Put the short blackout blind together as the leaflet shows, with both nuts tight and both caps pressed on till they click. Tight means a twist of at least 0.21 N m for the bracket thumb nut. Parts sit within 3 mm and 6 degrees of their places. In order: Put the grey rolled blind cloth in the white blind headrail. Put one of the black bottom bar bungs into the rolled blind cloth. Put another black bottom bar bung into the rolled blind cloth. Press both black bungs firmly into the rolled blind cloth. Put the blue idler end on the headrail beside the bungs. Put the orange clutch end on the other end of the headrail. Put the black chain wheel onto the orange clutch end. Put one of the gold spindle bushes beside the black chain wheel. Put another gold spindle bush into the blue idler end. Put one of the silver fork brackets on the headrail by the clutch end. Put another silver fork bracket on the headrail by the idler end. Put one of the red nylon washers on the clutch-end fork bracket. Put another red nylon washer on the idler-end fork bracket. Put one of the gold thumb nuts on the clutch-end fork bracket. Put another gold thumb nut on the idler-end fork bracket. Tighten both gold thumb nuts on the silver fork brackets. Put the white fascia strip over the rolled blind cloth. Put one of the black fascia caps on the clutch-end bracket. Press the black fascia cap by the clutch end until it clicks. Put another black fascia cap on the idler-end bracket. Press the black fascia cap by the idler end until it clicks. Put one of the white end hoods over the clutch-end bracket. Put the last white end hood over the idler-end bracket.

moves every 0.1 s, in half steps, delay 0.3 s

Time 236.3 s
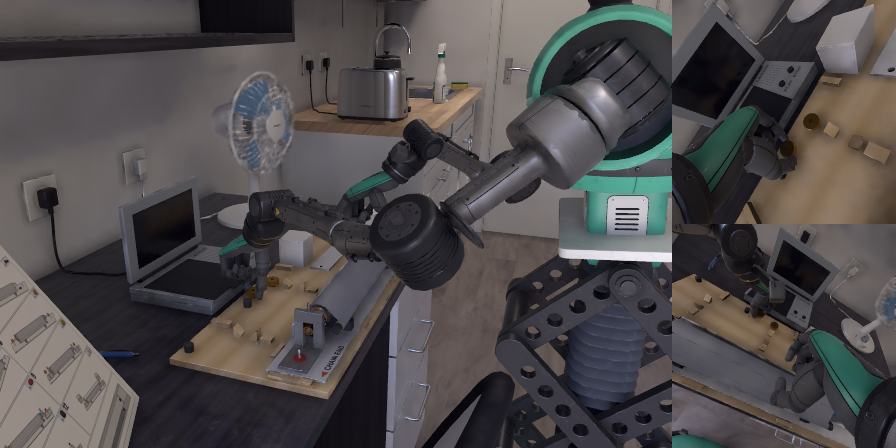C519 R508599506494598482406501535016t517525607i517568608m506544574r490540566l478539559e596582559 L457622500499600499564500423014t515475624i515435625m506457574r490460566l478461560e522566414

L500486500t501491498i501509498m500500497r500500497
L501468494t501490498m500500497r500500497l500500498
L499446476500498500500m500500497r500500497l500500498
L500432453500494500500t501489498i502510498m500500497r500500497l500500498e493478446
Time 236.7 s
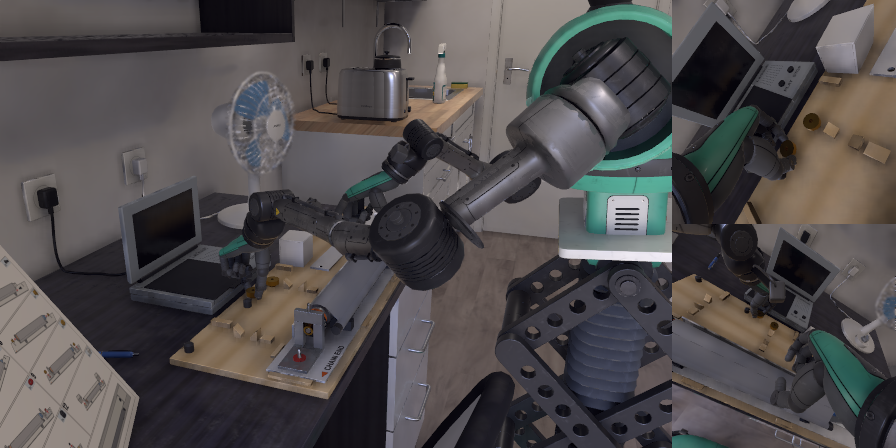C519 R508599506494598482406501535016t517525607i517568608m506544574r490540566l478539559e596582559 L457622500499600499564500423013t515474624i515437625m506456571r490460564l479460557e522566414

L507428427500482500500t501488498i502511497m500500497l500499498
L516436409500470500500t501487497i502513496m500500497r500499497l500499498
L526448399500464500500m500500497l500499498
L533460395500460500500l500499498
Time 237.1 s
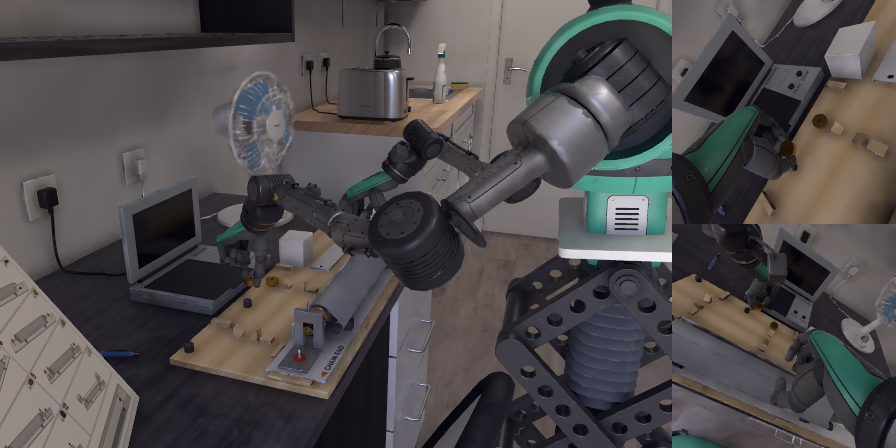C519 R508599506494598482406501535016t517525607i517568608m506544574r490540566l478539559e596582559 L457613495499600499566500425012t515474624i515437625m507456568r490460560l479460555e521563408

L543472393500458498500i502513496m500499498r500499499
L547482392500458498500
L551492393498460500500
L555504394498460500500r499499499l500500499
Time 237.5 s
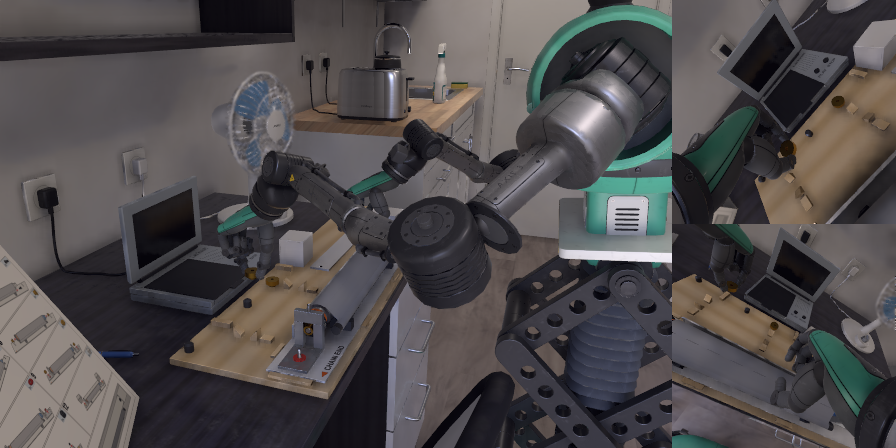C519 R508599506494598482406501535016t517525607i517568608m506544574r490540566l478539559e596582559 L461601475498600500581501442012t515473624i515437625m507456564r490459557l478459552e527560389

L559516400498458500500
L556530408500460498500
L547546431500464498500
L536556458500468500500e517490484
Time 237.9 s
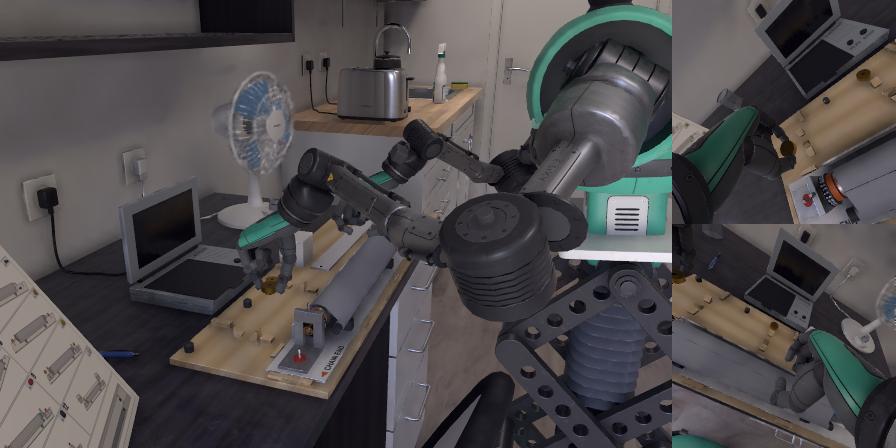C519 R508599506494598482406501535016t517525607i517568608m506544574r490540566l478539559e596582559 L472599454498600499595501467012t515473624i516437625m507455563r490458557l478458551e537552371

L521550485498476500500
L506536501498484500500
L501518506
L500506502
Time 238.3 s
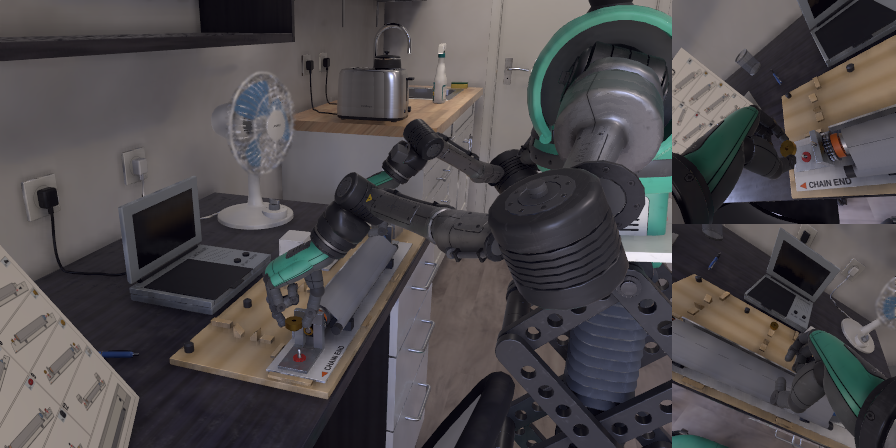C519 R509599506494598482406501535016t517525607i517568608m506544574r490540566l478539559e596582559 L482608439499600500600501493012t515473624i516437625m507455563r490458556l478458551e544545362

hold
hold
Lt503486497r500499500
hold
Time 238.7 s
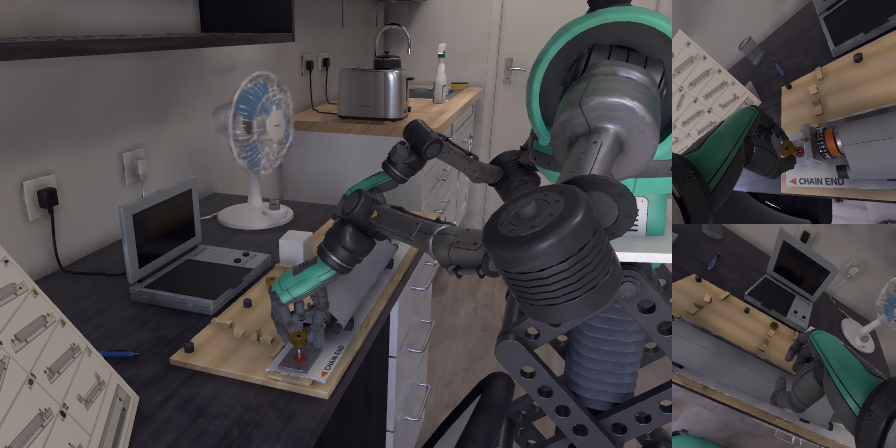C519 R508599506494598482406501535016t517525607i517568608m506544574r490540566l478539559e596582559 L483613440499600499600501500012t515473624i516437625m507455563r490458556l478458551e544549363

hold
L500502502500500498500
L501506504
L501510506502500498500
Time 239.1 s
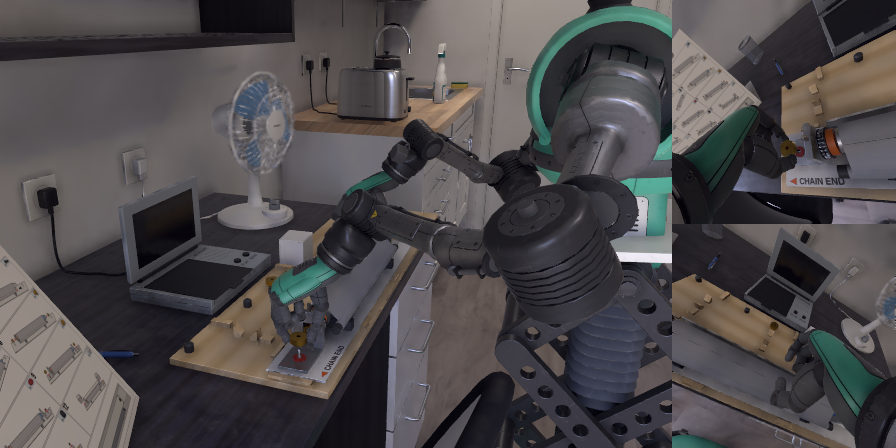C519 R508599506494598482406501535016t517525607i517568608m506544574r490540566l478539559e596582559 L483613440499600499600501500012t516473624i516437625m507455563r490457556l478458551e544549363

L501514506502500498500
L501514504t501487496
L502514500
L502514498
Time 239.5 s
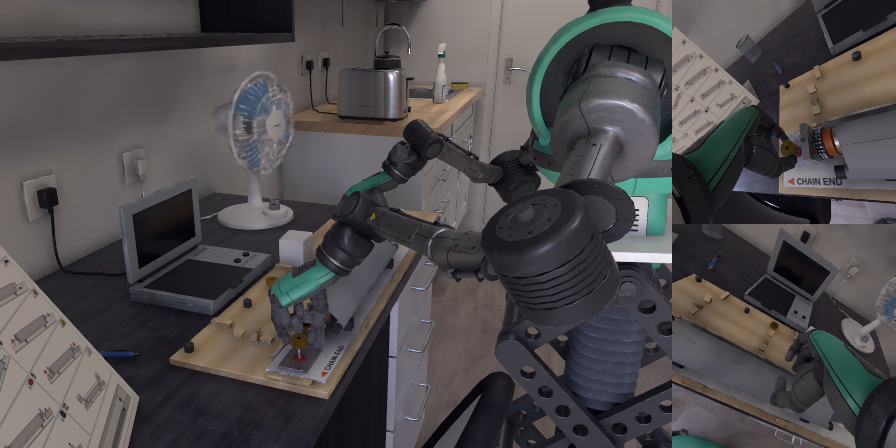C519 R508599506494598482406501535016t517525607i517568608m506544574r490540566l478539559e596582559 L483614440500600499600500500012t516473624i516437625m507455563r490457556l478458551e544550364

L502514498
hold
hold
hold
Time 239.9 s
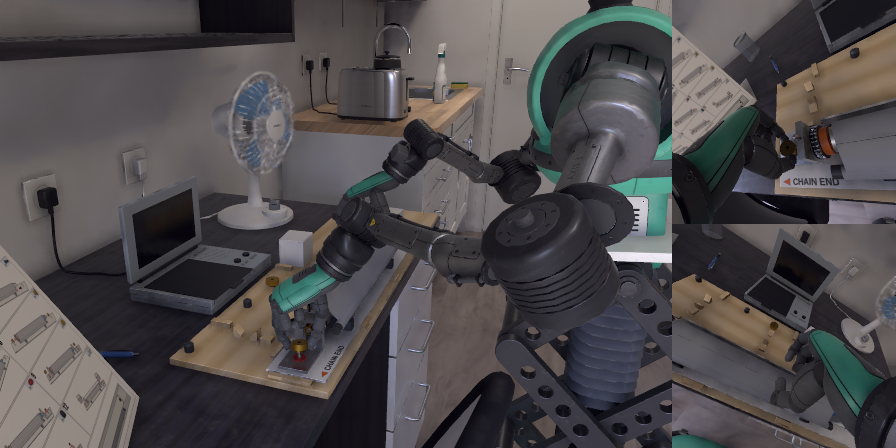C519 R509599506494598482406501535016t517525607i517568608m506544574r490540566l478539559e596582559 L483617441501600499600499500012t516473624i516437625m507455563r490457556l478458551e544552365

L500498502
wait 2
L500498502500546500500
L500500502502590498500
L502498500502600498500
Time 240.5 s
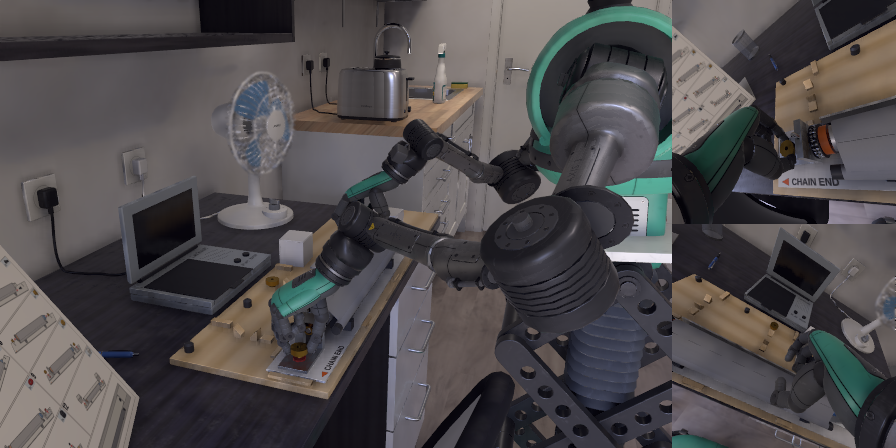C519 R508599506494598482406501535016t517525607i517568608m506544574r490540566l478539559e596582559 L483618440501600499600499500012t515473624i516437625m507455563r490457556l478458551e545552365

L502498500504586499500
L502500500504576499500
L500498500504572499500
L500498500502572500500
